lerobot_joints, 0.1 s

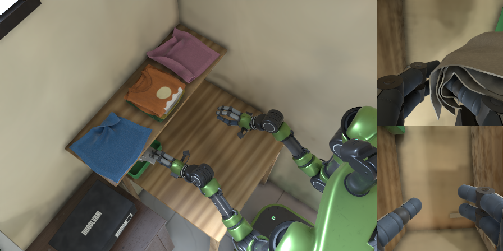R joints 4 -8 134 15 -79 -16, 578 -183 1001, 96 26 -4, 4 0 100, 40, tips 0 -30 145, 12 28 146, -12 28 147. L joints -16 8 110 -19 -68 22, 701 130 992, 99 11 6, 6 0 -100, 0, tips 0 9 147, 12 -6 148, -12 -7 149. Torso joints 548. Base. Camera 187 497 2493, 29 -34 -90, -81 -58 -4
{"right_j1.pos": 4.0, "right_j2.pos": -8.4, "right_j3.pos": 133.6, "right_j4.pos": 14.6, "right_j5.pos": -79.3, "right_j6.pos": -15.7, "right_grip.pos": 32, "right_thumb_x.pos": 0.0, "right_thumb_y.pos": -29.5, "right_thumb_z.pos": 145.3, "right_index_x.pos": 11.5, "right_index_y.pos": 27.8, "right_index_z.pos": 146.4, "right_middle_x.pos": -11.5, "right_middle_y.pos": 28.2, "right_middle_z.pos": 146.5, "left_j1.pos": -16.3, "left_j2.pos": 8.0, "left_j3.pos": 109.9, "left_j4.pos": -19.3, "left_j5.pos": -67.8, "left_j6.pos": 21.8, "left_grip.pos": 0, "left_thumb_x.pos": 0.0, "left_thumb_y.pos": 9.2, "left_thumb_z.pos": 146.9, "left_index_x.pos": 11.5, "left_index_y.pos": -6.3, "left_index_z.pos": 148.1, "left_middle_x.pos": -11.5, "left_middle_y.pos": -7.4, "left_middle_z.pos": 148.6, "t1.pos": 548.3, "forward.pos": 0.0, "left.pos": 0.0, "turn_left.pos": 0.0}

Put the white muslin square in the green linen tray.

{"right_j1.pos": 4.0, "right_j2.pos": -8.4, "right_j3.pos": 133.6, "right_j4.pos": 14.6, "right_j5.pos": -79.3, "right_j6.pos": -15.7, "right_grip.pos": 32, "right_thumb_x.pos": 0.0, "right_thumb_y.pos": -29.5, "right_thumb_z.pos": 145.4, "right_index_x.pos": 11.5, "right_index_y.pos": 28.3, "right_index_z.pos": 146.4, "right_middle_x.pos": -11.5, "right_middle_y.pos": 28.3, "right_middle_z.pos": 146.7, "left_j1.pos": -15.9, "left_j2.pos": 12.6, "left_j3.pos": 103.8, "left_j4.pos": -19.1, "left_j5.pos": -66.4, "left_j6.pos": 21.8, "left_grip.pos": 0, "left_thumb_x.pos": 0.0, "left_thumb_y.pos": -6.0, "left_thumb_z.pos": 140.2, "left_index_x.pos": 11.5, "left_index_y.pos": 5.9, "left_index_z.pos": 142.7, "left_middle_x.pos": -11.5, "left_middle_y.pos": 6.0, "left_middle_z.pos": 142.8, "t1.pos": 548.3, "forward.pos": -0.1, "left.pos": 0.0, "turn_left.pos": 0.0}
